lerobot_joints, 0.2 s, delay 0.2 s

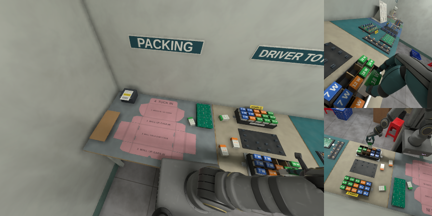R joints 102 23 23 120 21 -2 -4, 181 -456 142, 33 -2 -94, -8 -100 -1, 22, tips 12 14 104, 12 62 105, 5 37 60. Torso joints 540. Base. Camera 14 166 752, 62 7 -78, 12 -99 0
{"j1.pos": 101.7, "j2.pos": 23.4, "j3.pos": 22.9, "j4.pos": 119.5, "j5.pos": 21.1, "j6.pos": -1.5, "j7.pos": -3.6, "grip.pos": 28, "thumb_x.pos": 12.3, "thumb_y.pos": 14.3, "thumb_z.pos": 104.2, "index_x.pos": 12.4, "index_y.pos": 62.0, "index_z.pos": 104.9, "middle_x.pos": 5.2, "middle_y.pos": 36.5, "middle_z.pos": 59.6, "t1.pos": 539.8, "forward.pos": 0.0, "left.pos": 0.0, "turn_left.pos": 0.0}

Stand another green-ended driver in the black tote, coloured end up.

{"j1.pos": 103.0, "j2.pos": 24.0, "j3.pos": 23.8, "j4.pos": 118.9, "j5.pos": 20.6, "j6.pos": -1.4, "j7.pos": -3.9, "grip.pos": 23, "thumb_x.pos": 12.5, "thumb_y.pos": 16.9, "thumb_z.pos": 103.9, "index_x.pos": 12.6, "index_y.pos": 59.5, "index_z.pos": 104.5, "middle_x.pos": 5.2, "middle_y.pos": 36.5, "middle_z.pos": 59.5, "t1.pos": 539.8, "forward.pos": 0.0, "left.pos": 0.0, "turn_left.pos": 0.0}
